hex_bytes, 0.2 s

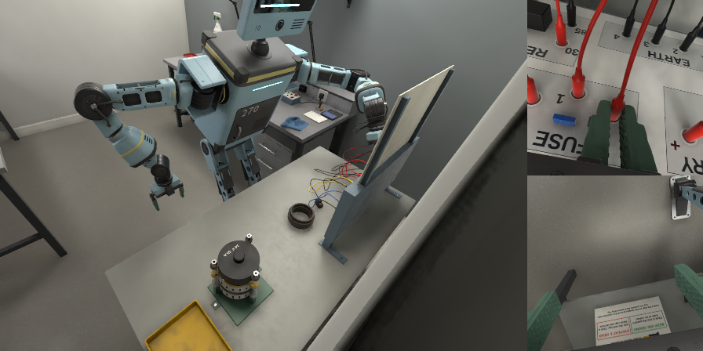R -353 845 744, 1 100 2, 71 -2 70, 110. L 546 561 800, 38 83 -41, 72 1 69, 11. Base. Camera 1563, 6 66 75, 100 -9 0

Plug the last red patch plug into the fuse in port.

8008008008008008000008038007FE7FE80C800C49800800800
